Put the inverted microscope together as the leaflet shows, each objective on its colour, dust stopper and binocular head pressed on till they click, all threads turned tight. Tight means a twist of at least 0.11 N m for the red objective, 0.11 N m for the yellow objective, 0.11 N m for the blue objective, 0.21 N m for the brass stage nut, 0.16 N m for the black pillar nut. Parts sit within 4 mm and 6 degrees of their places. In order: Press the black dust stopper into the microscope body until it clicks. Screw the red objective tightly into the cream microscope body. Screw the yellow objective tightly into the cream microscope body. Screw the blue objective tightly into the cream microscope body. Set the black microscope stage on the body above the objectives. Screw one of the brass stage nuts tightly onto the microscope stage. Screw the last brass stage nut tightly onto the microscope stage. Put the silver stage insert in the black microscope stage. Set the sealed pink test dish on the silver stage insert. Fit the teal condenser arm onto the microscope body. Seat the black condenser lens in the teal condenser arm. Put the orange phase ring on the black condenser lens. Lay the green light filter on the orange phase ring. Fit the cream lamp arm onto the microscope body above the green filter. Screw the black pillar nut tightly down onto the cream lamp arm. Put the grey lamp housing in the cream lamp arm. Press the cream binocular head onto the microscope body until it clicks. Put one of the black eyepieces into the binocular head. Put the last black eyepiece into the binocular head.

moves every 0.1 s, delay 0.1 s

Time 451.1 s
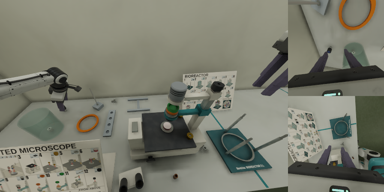C542 R607554317500600500477500403042e623503245 L365616356452587514514523404070e379538275 E502542

L457511524491524520500
L455511522491523520503
L460513518492519517500
L469514513494515513500
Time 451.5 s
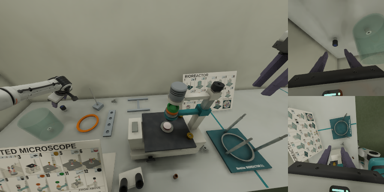C542 R607554317500600500477500403042e623503245 L347621367435573523474507404073e386543281 E502542

L481515508497509507500
L491515503499503503500
L497510500
hold
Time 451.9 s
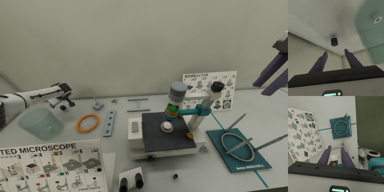C542 R607554317500600500477500403042e623503245 L340627370431567527463499407073e391549284 E502542

hold
hold
hold
L500507501
L501515501501500500493
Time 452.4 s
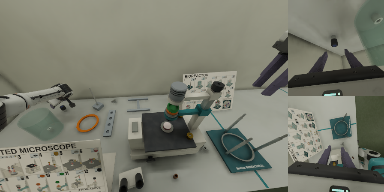C542 R607554317500600500477500403042e623503245 L340627370431567527463499407073e391550284 E502542

L501519500e509508504
L500518500500500500473
L500516500500500500500
L501513500
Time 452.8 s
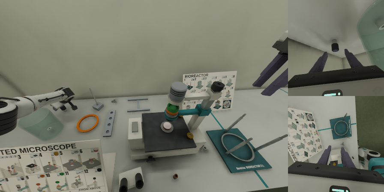C542 R607554317500600500477500403042e623503245 L340636370431567527463500407065e396556286 E502542

L500506500
hold
hold
L500500500500500500475
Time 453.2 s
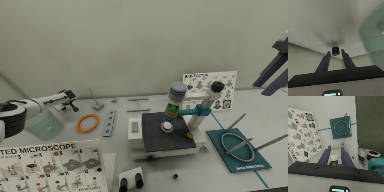C542 R607554317500600500477500403042e623503245 L341638370431567528463500407046e397557286 E502542

hold
hold
hold
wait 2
R495496498500493500500 L500492500
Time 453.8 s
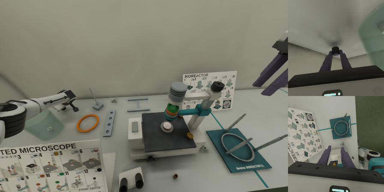C542 R607554317500600500477500403042e623503245 L341638370431567528463500407030e397557286 E502542

R489492496500484500500 L501485499
R484487494500476500500 L505481495499500497500
R480485492500470500500 L512481490498500494500
R477483491500467500500e496493500 L523478482496500491500
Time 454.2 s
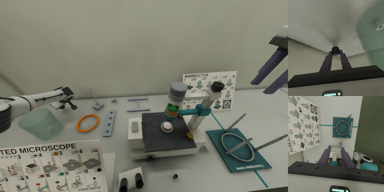C542 R602550315500600500505500400042e623502245 L342632369433569527463500407030e392552284 E502542

R477483490500466500500e495492500 L532476474494500487500
R477484490500466500500e496493501 L536474470494500485500
R477486490500466500500e496494503 L538474470494500485500
R476488491499466500500e495495503 L538474470493500484500
